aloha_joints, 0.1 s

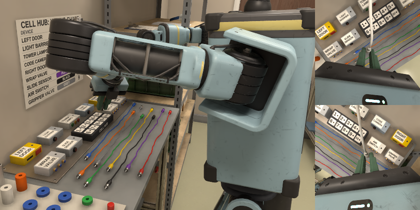R joints 95 49 -93 94 90 -60 -13, 547 -226 188, 31 33 -89, 82 -56 8, 12. L joints 108 35 -109 118 67 -62 54, 450 94 183, 42 -19 -89, -57 -81 -9, 12. Torso joints 519. Base. Camera -64 846 546, 35 -86 -36, -91 -40 6
[1.884, 0.619, -1.899, 2.062, 1.162, -1.073, 0.945, 0.11, 1.667, 0.864, -1.615, 1.633, 1.570, -1.042, -0.227, 0.11, 0.519, 0.000, 0.000, 0.000]

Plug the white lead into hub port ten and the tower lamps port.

[1.810, 0.512, -1.861, 1.918, 1.022, -0.994, 1.067, 0.00, 1.605, 0.757, -1.567, 1.462, 1.622, -0.915, -0.253, 0.00, 0.519, 0.000, 0.000, 0.000]
